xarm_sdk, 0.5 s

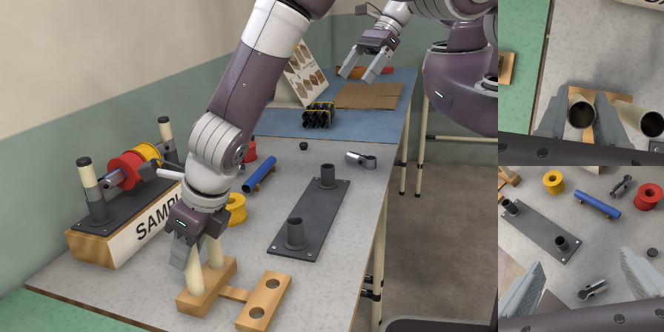R 298 -163 259, 56 36 -74, 53 -85 0, 94. L 584 388 105, 41 -10 -90, -24 -97 0, 32. Base. Camera 341 853 476, 23 -88 -41, -97 -21 -10
right.set_servo_cartesian([297.8, -163.1, 258.9, -180.0, -41.9, 32.2])
right.set_gripper_position(850)
left.set_servo_cartesian([584.4, 387.8, 104.6, 179.9, -25.2, -13.7])
left.set_gripper_position(289)
base.move(0.0, 0.0, 0.0)

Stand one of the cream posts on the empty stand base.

right.set_servo_cartesian([298.0, -163.2, 258.9, -180.0, -41.9, 32.2])
left.set_servo_cartesian([584.5, 387.6, 124.4, 179.8, -25.1, -13.6])
left.set_gripper_position(160)
base.move(0.2, 0.0, 0.0)
